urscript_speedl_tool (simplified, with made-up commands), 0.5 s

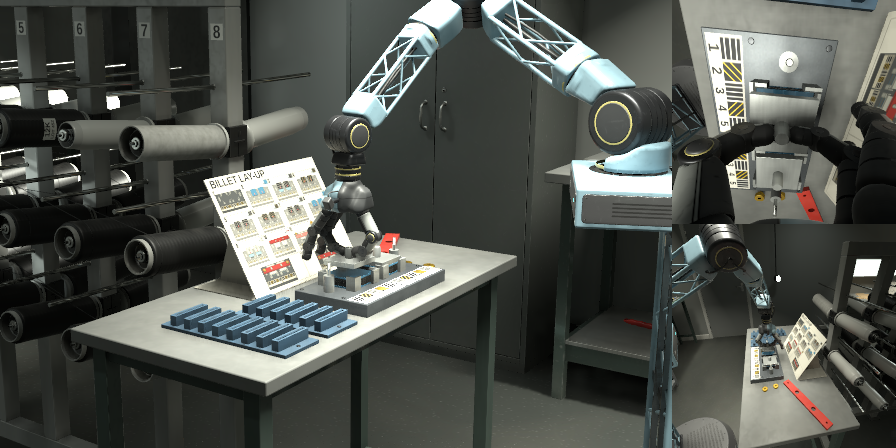R 28 561 2146, 1 100 0, -84 1 54, 14, tips 0 -22 157, 30 94 176, 0 15 160, -30 95 176. Base. Camera 1509, 0 22 98, 100 0 0

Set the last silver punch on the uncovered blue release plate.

speedl(in_tool([0.000, 0.001, 0.004, 0.00, 0.00, 0.00]), a=5)
rq_move(255)
set_thumb([0.000, 0.000, 0.000])
set_index([0.000, 0.000, 0.000])
set_middle([0.000, 0.000, 0.000])
set_ring([0.000, 0.000, 0.000])
set_base([0.000, 0.000, 0.000])
